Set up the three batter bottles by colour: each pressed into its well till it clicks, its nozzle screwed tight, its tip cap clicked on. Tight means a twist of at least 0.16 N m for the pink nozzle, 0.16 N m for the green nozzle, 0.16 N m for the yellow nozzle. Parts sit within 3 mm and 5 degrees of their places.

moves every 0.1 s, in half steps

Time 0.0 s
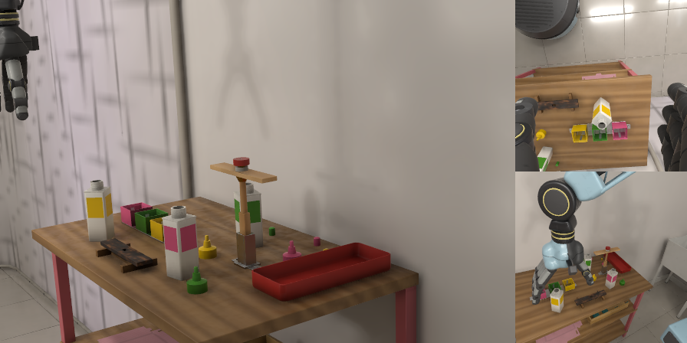C512 R356547667499600500456500590152t500408676i530590678m500590678r470590678e354414570

hold
R503502501t500503500i500497500m500497500r500497500
R509508504500502500500t500507500i500493500m500493500r500493500
R515514508500504500500t500510500i500490500m500490500r500490500
R519518510500506500500t500510499i500490499m500490499r500490499
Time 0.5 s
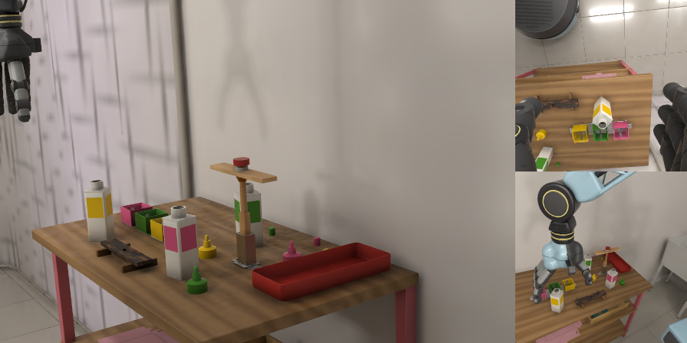C512 R358548667500600500457500590145t500414677i530583679m500583679r470583679e355415571

R523522513500508500500t500509499i500490499m500490499r500490499
R525524514500510500500t500508500i500490500m500490500r500490500
R529526516500512500500t500507500i500489500m500489500r500489500
R529528516502514499500t500507500i500489500m500489500r500489500
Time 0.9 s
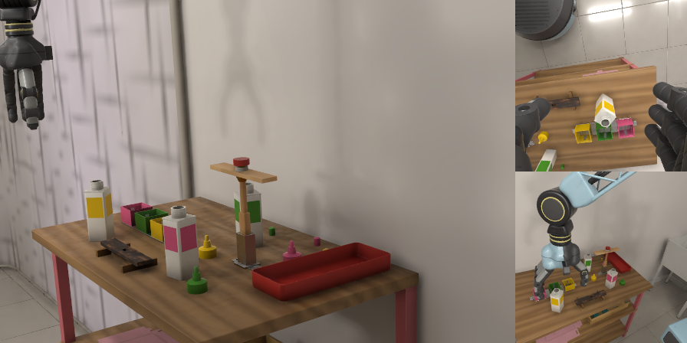C512 R363553670499600500464500593122t500424676i530570678m500570678r470570678e358418576

R529530516502516499500t500507500i500489500m500489500r500489500
R528528515500514500500t500507499i500489500m500489500r500489500
R528526515500514500500t500508499i500488500m500488500r500488500
R528526515502516499500t500509499i500488500m500488500r500488500
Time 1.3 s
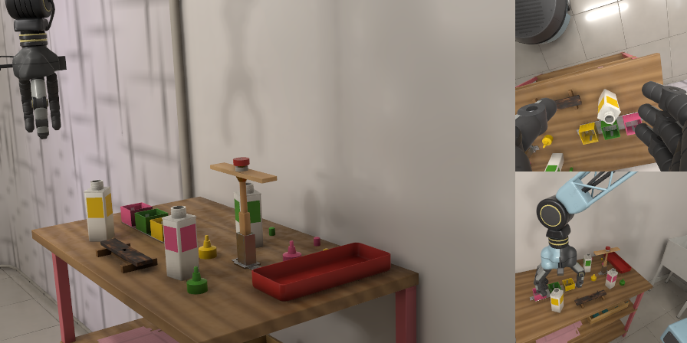C512 R369559674499600500474500597100t500433676i530556678m500556678r470556678e360421581

R525526514502516499500t500510500i500489500m500489500r500489500
R525524514500516500500t500510500i500495500m500495500r500495500
R526524516500516500500t500510500i500496500m500496500r500496500
R525524514502514499500t500510500
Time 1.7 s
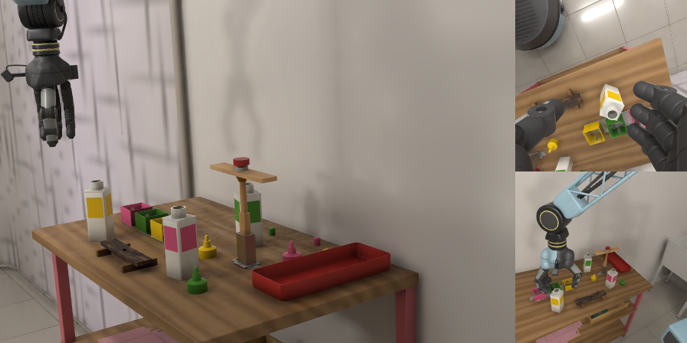C512 R375565677499600500486500599081t500443676i530547678m500547678r470547678e363425586

R525524514502514499500t500499500
R525526514500516500500t500510499i500493499m500493499r500493499
R528526515500516500500t500502500i500499500m500499500r500499500
R526526516500514500500t500505500i500501500m500501500r500501500
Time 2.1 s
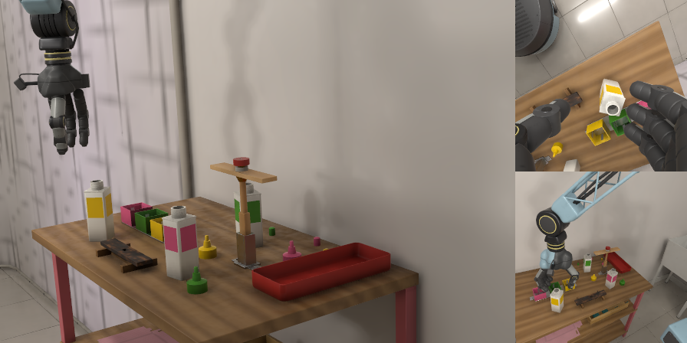C512 R380570680499600500497500600069t500450675i530543678m500543678r470543678e365429591

R528526515502514499500
R529528516502516499500t500502500
R529530516500514500500
R527526517500512500500
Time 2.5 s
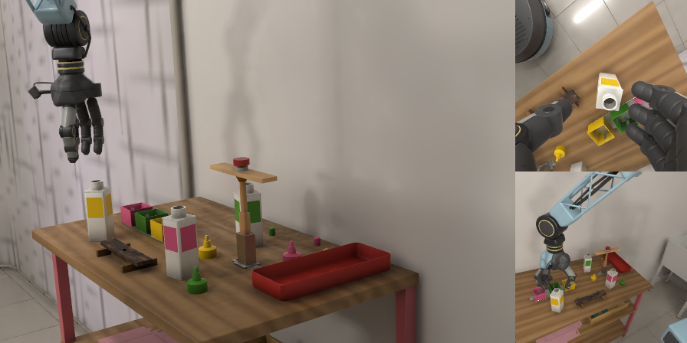C512 R386576684499600500508500600070t500451676i530545678m500545678r470545678e367434596

R527526513499510498500
R524520512501508497500
R519518510502506499500
R516514509502506499500
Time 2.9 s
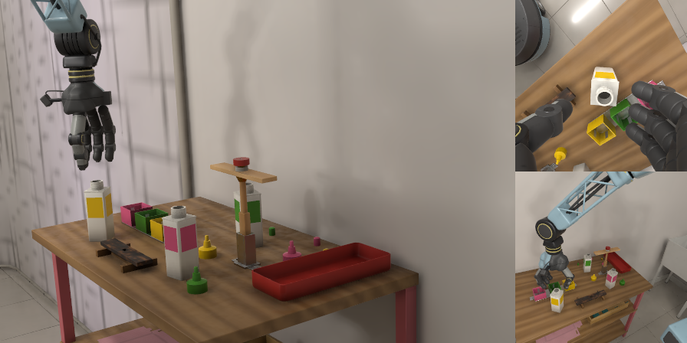C512 R391581687500600500514500599070t500452676i530545678m500545678r470545678e369438600

R510510506
hold
hold
hold
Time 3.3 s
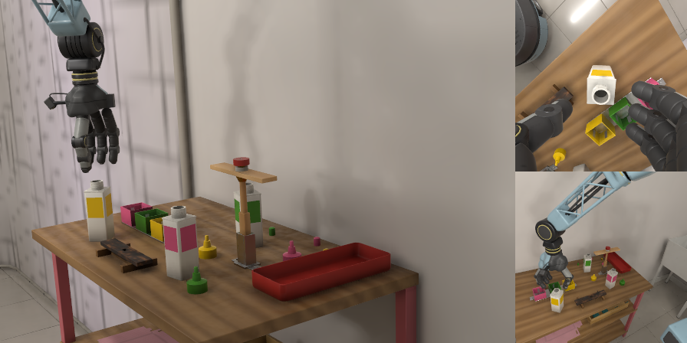C512 R392582687500600500516500599070t500452676i530545678m500545678r470545678e370439601

R501502497
R502514499
R502528499
R502544499500498500500
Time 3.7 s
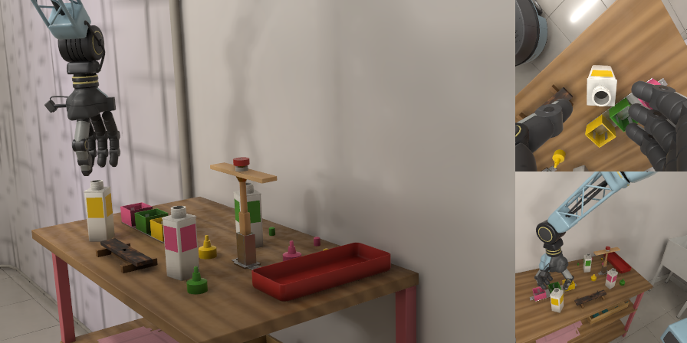C512 R392585687500600500516500599070t500452676i530545678m500545678r470545678e370441602

R501558497
R501564497
R500560500t500502500i500498500m500498500r500498500
R500546500i500499500m500499500r500499500
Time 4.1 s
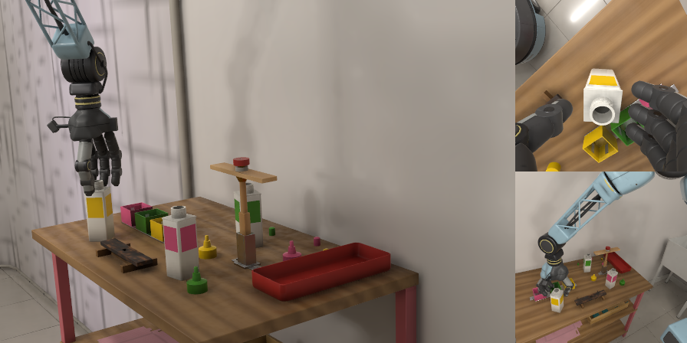C512 R392598687500600500515500599070t500452676i530545678m500545678r470545678e372447607

R500530500t500512499i500494500m500494500r500494500
R500518500t500502500i500498500m500498500r500498500
R500510500t500509499i500495500m500495500r500495500
Rt500497500i500501500m500501500r500501500
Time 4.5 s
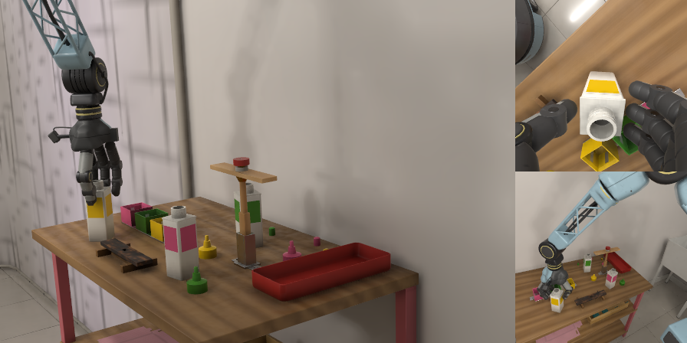C512 R392603687500600500515500599060t500458675i530542678m500542678r470542678e373450609

R501502497
Rt500500501i500499500m500499500r500499500
R500500500t500506501i500494500m500494500r500494500
Rt500510500i500491500m500491500r500491500
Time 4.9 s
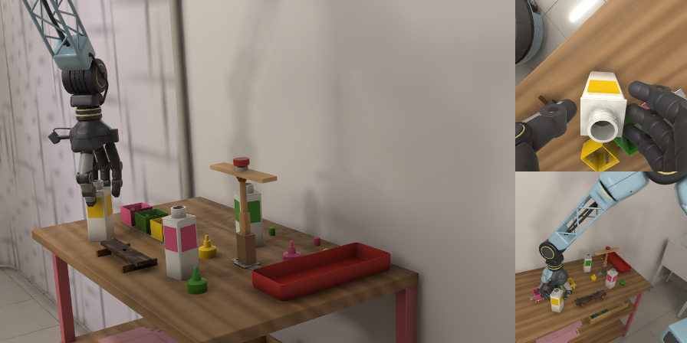C512 R392603687501600500515500599058t500458676i530540678m500540678r470540678e373450609

Rt500512500i500489500m500489500r500489500
Rt500512500i500488500m500488500r500488500
Rt500499500i500488500m500501500r500493500
Rt500510497i500497499m500495499r500497499
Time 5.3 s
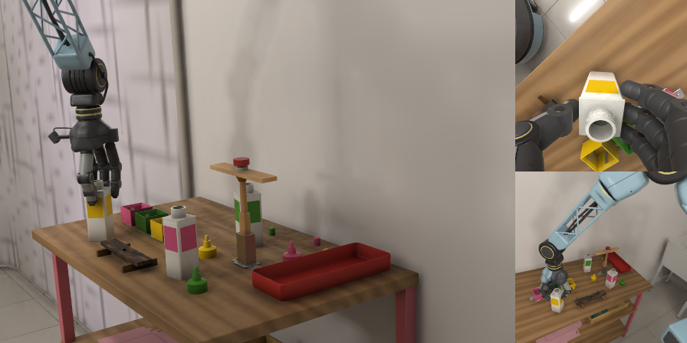C512 R392603687501600500515500599046t500464677i530531679m500533679r470531679e373450609

Rt500522492i500493497m500490497r500492497
Rt500532488i500490496m500485496r500488496
Rt500530489i500487496
Ri500486496m500483496r500485496
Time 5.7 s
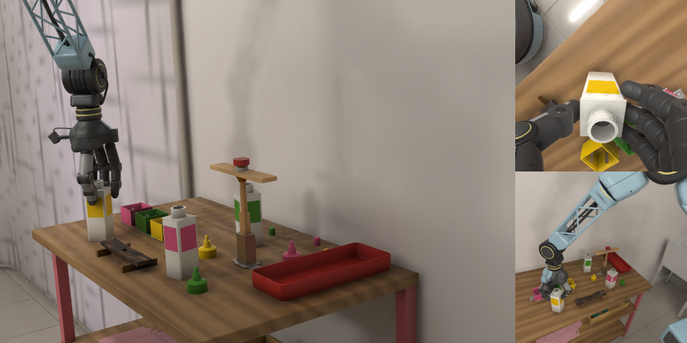C512 R392603687501600500515500599043t500467675i530532678m500534678r470532678e373450609

hold
hold
R504472498500496500500
R512444498500490500500
R538422496500474500500
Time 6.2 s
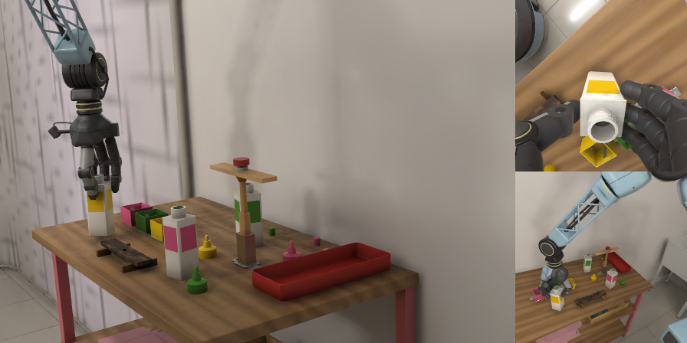C512 R393597687501600500512500599043t500467675i530531678m500534678r470532678e373447607

R566424492498458501500
R598448489498444501500
R614478485498438501500
R620498484498440501500
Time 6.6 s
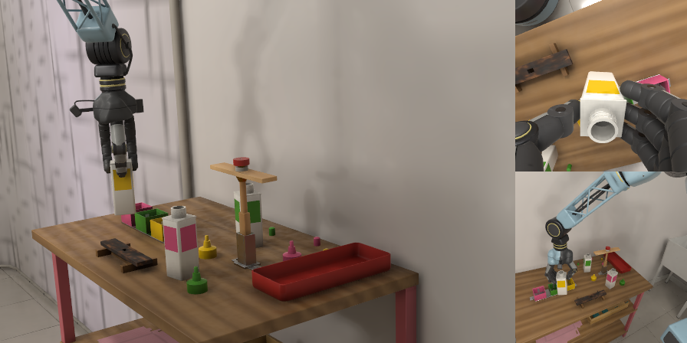C512 R411586685501600500475500597043t500467675i530531678m500534678r470532678e386445598

R615502487501446502500
R596502490501458502500
R574502490500472500500
R538502496
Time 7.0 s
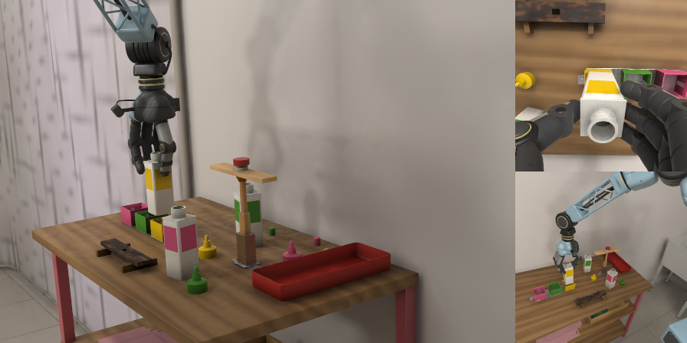C512 R432587683499600500446500584043t500467675i530531678m500534678r470532678e400450594

R511500499
hold
hold
R499508498504498498500
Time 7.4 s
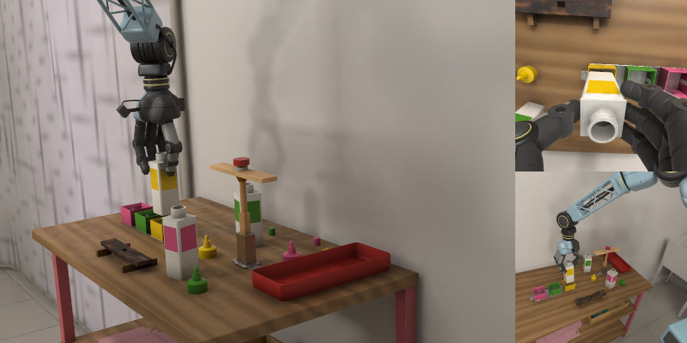C512 R434587683500600500445500583043t500467675i530531678m500534678r470532678e400451594

R498516496508496498500
R498522496
R499522498
R500528500
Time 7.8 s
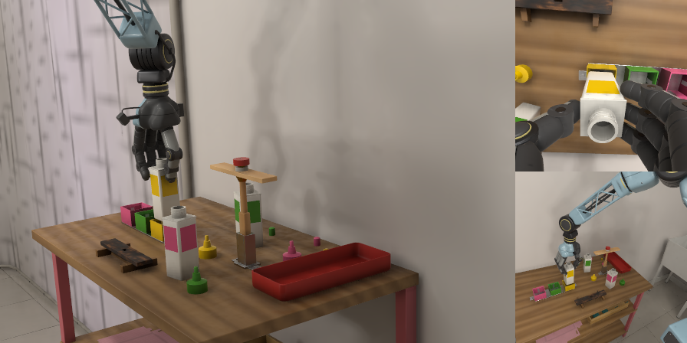C512 R433591682501600503443497582043t500467675i530531678m500534678r470532678e401451594

R500532500
R500534500
R500534500
R500530500
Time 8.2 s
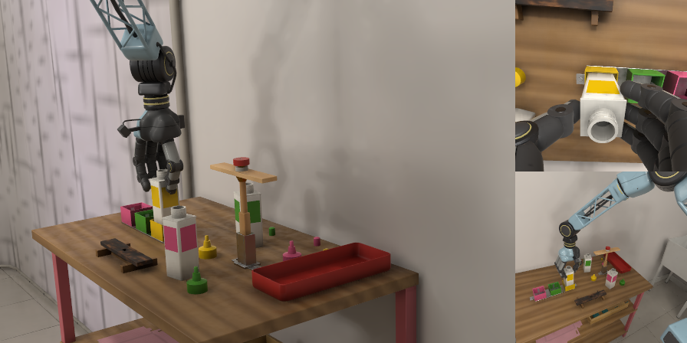C512 R433598682500600503444498583043t500467675i530531678m500534678r470532678e403455596

R500524500
R499520498
R499518498
R498518496
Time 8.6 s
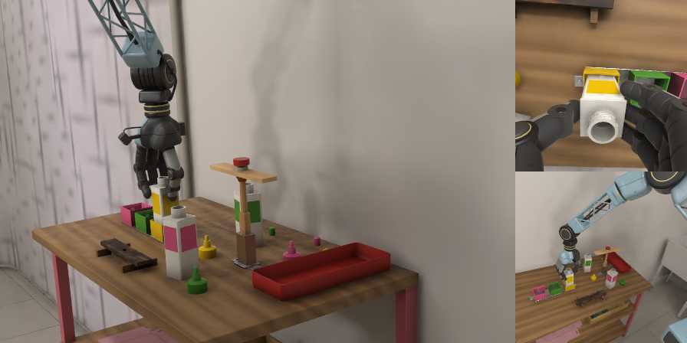C512 R433602683501600504444497583043t500467675i530531678m500534678r470532678e403457597

R498522496
R501524497
R501522497
hold
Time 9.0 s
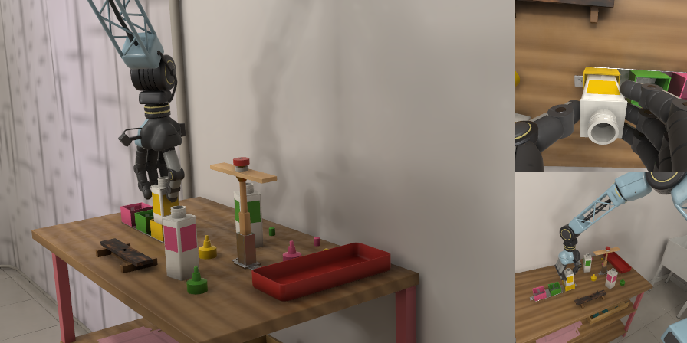C512 R434602682501600504444497582043t500467675i530531677m500534678r470532678e404457597

hold
R498514496
R499508498t500521493i500489497m500487497r500488497
R499502498t500507498i500496499m500496499r500496499
R499500498t500499500i500501500m500500501r500501500
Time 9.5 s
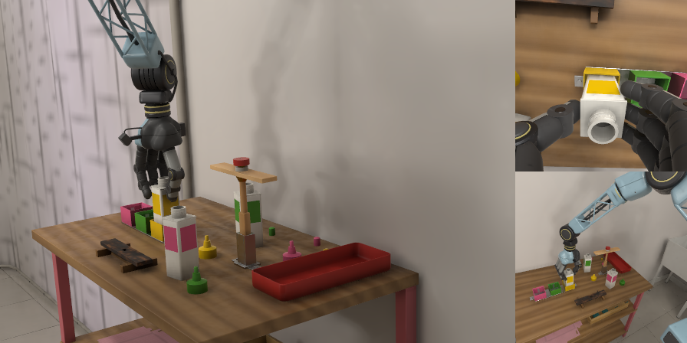C512 R434602682500600504443497582045t500466675i530532678m500535678r470533678e404457597

R499498498m500501500
Ri500501500
R499498498t500500499m500501500r500501500
Rt500498500i500503500m500502500r500503500
Rt500493500i500508500m500506500r500508500
R500498500t500488501i500511501m500508500r500511500
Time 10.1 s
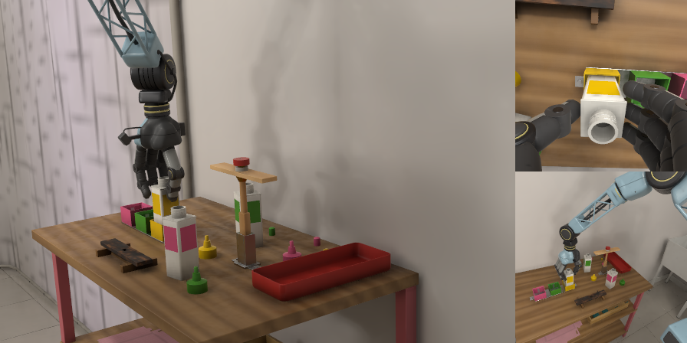C512 R433602682501600503444497582051t500463675i530536678m500538678r470537678e403457597

Rt500491501i500508500m500506500r500507500
Rt500495501i500504500r500503500
R500496500
R499474498
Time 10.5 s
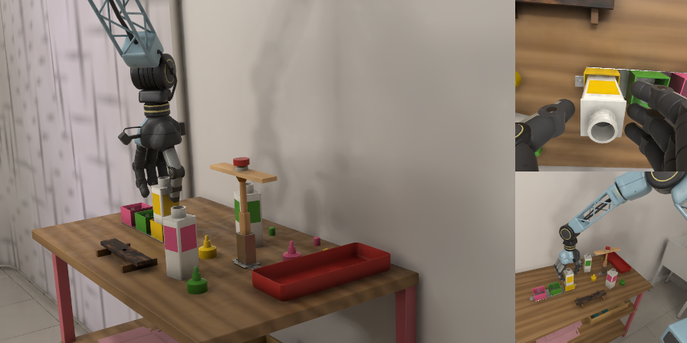C512 R433601682501600503444497582065t500455676i530544678m500543678r470544678e403457597

R501448497t500498500i500502500m500502500r500501500
R507422496500502500500r500502500
R518412500500506500500t500498500
R550436505498510501500
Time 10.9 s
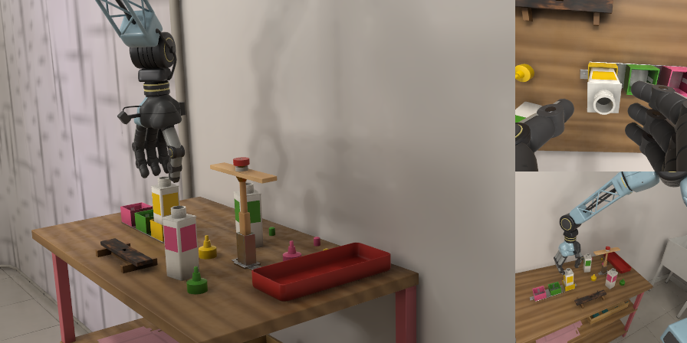C512 R435587682501600504445497583068t500453676i530545678m500545678r470545678e401450592

R583470511498510501500
R603498516498512501500
R605504515498512501500
R598504502498512501500
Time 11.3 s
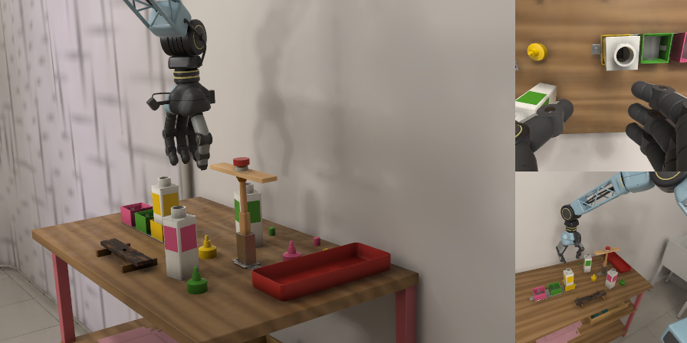C512 R454584685500600502452498588069t500453676i530545678m500545678r470545678e408457593

R596504485498514501500
R584506453499514498500
R568504428499512498500
R558502413499512498500
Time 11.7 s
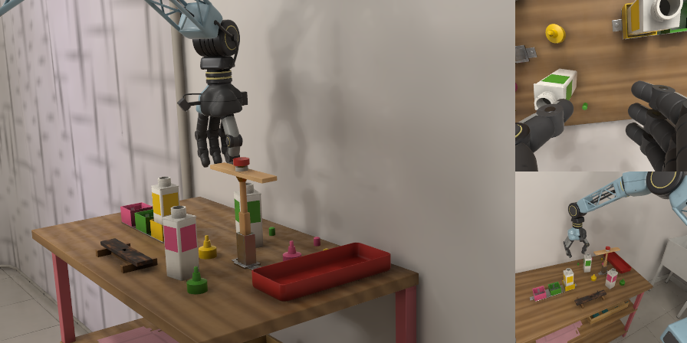C512 R472585677500600501461499592069t500453676i530545678m500545678r470545678e416462590

R557502416498510501500
R548504427498508501500
R535504443
R519500467
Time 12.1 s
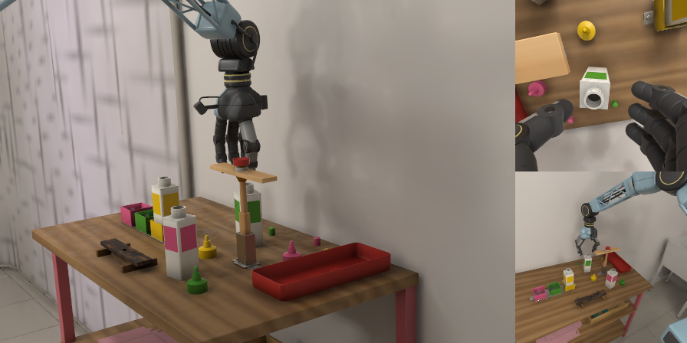C512 R482585661500600500466500594069t500453676i530545678m500545678r470545678e420459582

hold
hold
hold
R501514502500502500500
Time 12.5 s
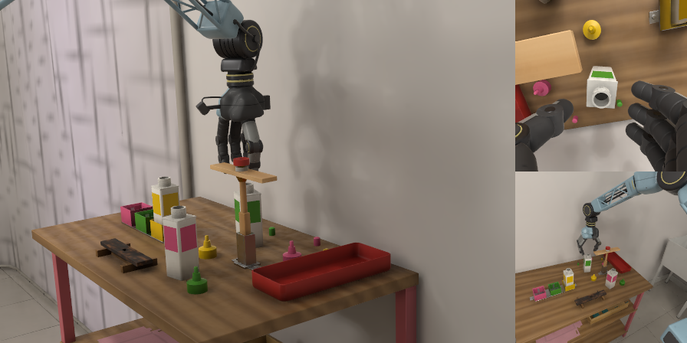C512 R482585660500600500466500594069t500453676i530545678m500545678r470545678e420459581

R501528502
R499542503500502500500
R498546501
R500550500e505524518
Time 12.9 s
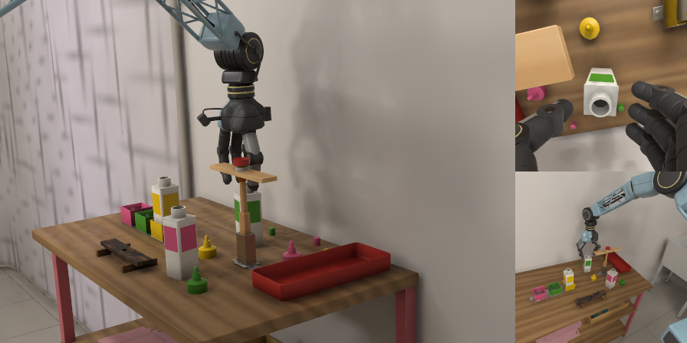C512 R482593660500600500467500595069t500453676i530545678m500545678r470545678e422463583

R500548500t500502500i500498500m500498500r500498500
R498540501t500503500
R501528497t500512498i500494499m500494499r500494499
R502518499t500501500i500499500m500499500r500499500
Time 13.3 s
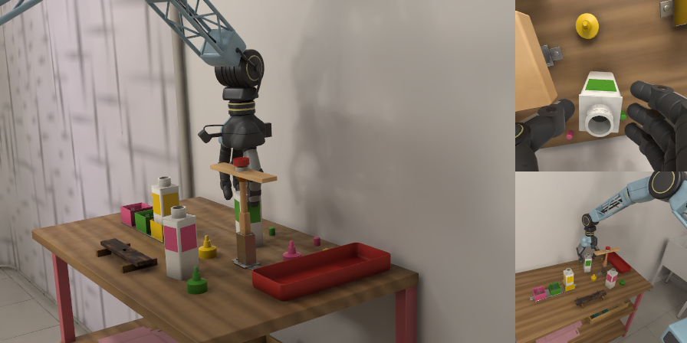C512 R482601660500600500467500594063t500456676i530543678m500543678r470543678e423467586

R500512500t500499500r500499500
R500504500t500496501i500501501m500501500
hold
Rt500502500i500498500m500498500r500498500
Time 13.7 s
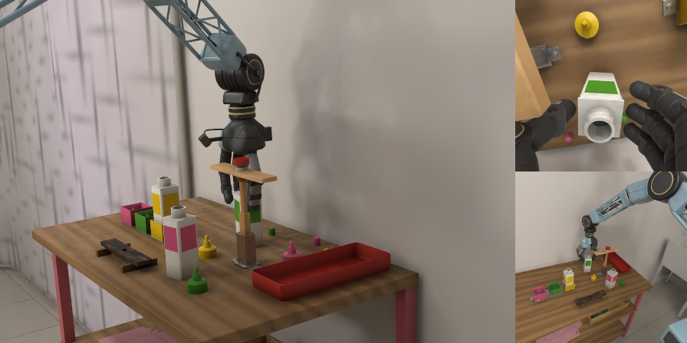C512 R483603661500600500467500594063t500456676i530543678m500542678r470542678e423468586

Rt500506500i500495500m500495500r500495500
Rt500509500i500492500m500491500r500492500
Rt500511500i500489500m500489500r500489500
Rt500512500i500488500m500488500r500488500
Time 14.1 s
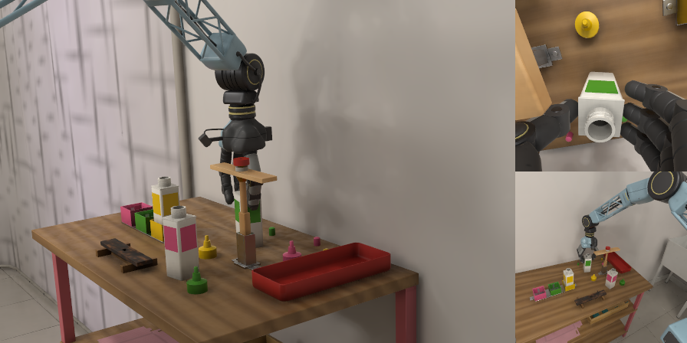C512 R483603660500600500467500594048t500463676i530535678m500535678r470535678e423468586

Rt500508500i500488500m500493500r500488500
Rt500505498i500498499m500497499r500498499
Rt500517495i500494498m500492498r500494498
Rt500528490i500489496m500487496r500489496
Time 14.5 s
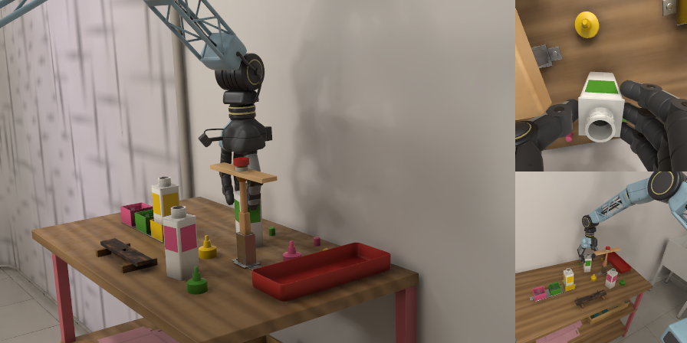C512 R483603661500600500467500594045t500465676i530531678m500533679r470531678e423468586

Rt500531489i500486496m500484496r500486496
Ri500485496m500483495r500485496
Rm500482495
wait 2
R500474500500504500500
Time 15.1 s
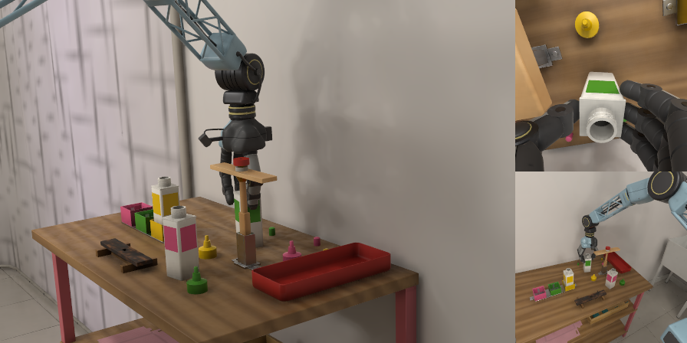C512 R483603660500600500467500595043t500466676i530531678m500533679r470531678e423468586

R500444500500510500500
R500412500500520500500
R497396499500532500500
R491386505500546500500
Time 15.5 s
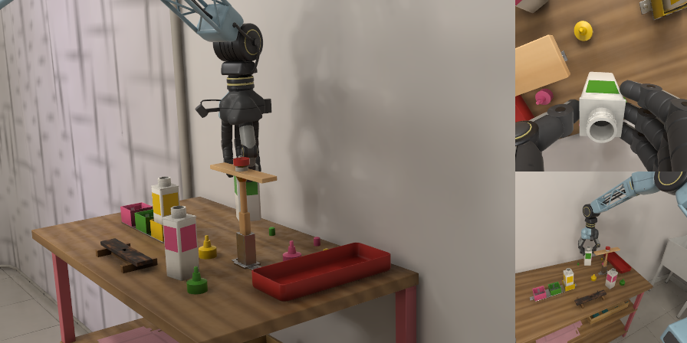C512 R482584660500600500485500599043t500466676i530531678m500533679r470531678e419459583

R478390514500554500500
R450416533500558500500
R423444552500562500500
R407460563498564501500
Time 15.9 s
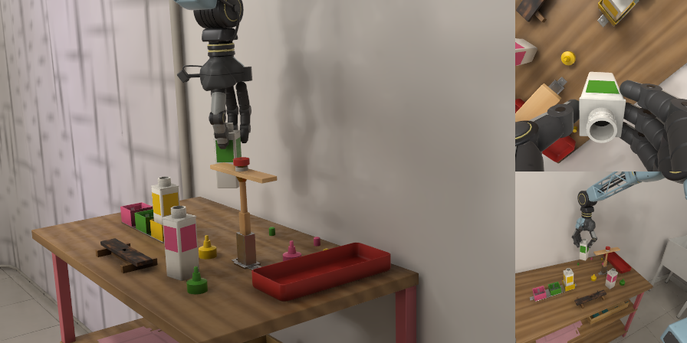C512 R471568668500600500528500596043t500466676i530531678m500533679r470531678e407449586

R403464565500564500500
R405468564500564500500
R404468562500560500500
R405466564500554500500
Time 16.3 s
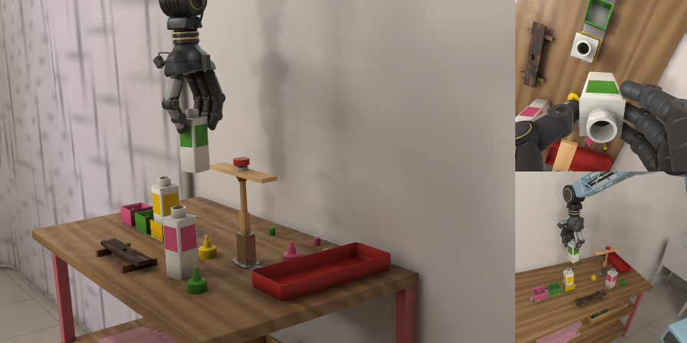C512 R450561682500600500567500574043t500466676i530531678m500533679r470531678e392444594

R405470564500548500500
R406486561501536502500
R407510560501522502500
R420544554500510500500
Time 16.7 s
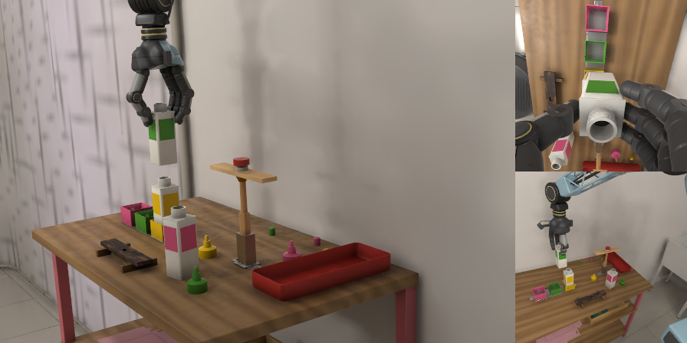C512 R431560695500600500583500557043t500466676i530531678m500533679r470531678e381444600

R432576547500504500500
R450598533
R468600521
R484586508
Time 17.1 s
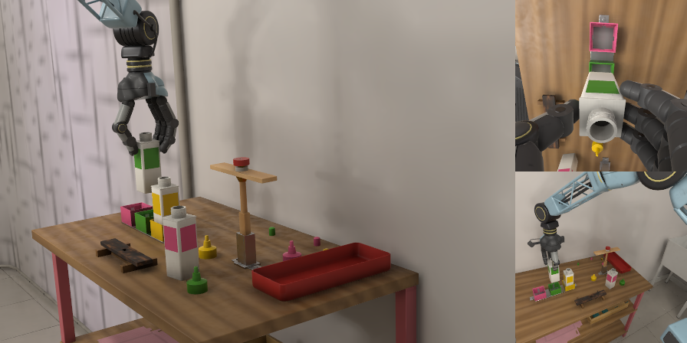C512 R421580701500600499583500556043t500466676i530531678m500533679r470531678e378452610

R495568503
R500538500
hold
R501498497
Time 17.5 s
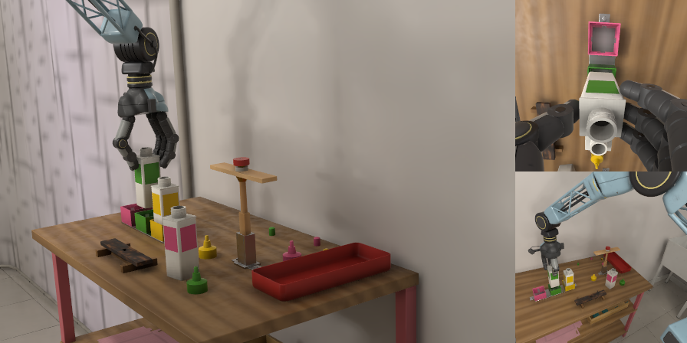C512 R421587701500600500583500556043t500466676i530531678m500533679r470531678e379457612

hold
hold
hold
R502510499502500499500
R503522501
